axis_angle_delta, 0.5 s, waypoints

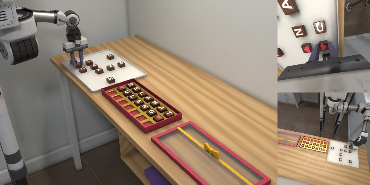R 547 338 29, 0 0 -100, -100 -6 0, 29. Base. Camera 62 -1114 706, 43 76 -50, 86 -51 -4

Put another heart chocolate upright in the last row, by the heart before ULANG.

position: 0.5 -7.8 3.9; rotation: 0.27 -0.35 -0.89 0.4; gripper: 2.7
base: 0.0 0.0 0.0
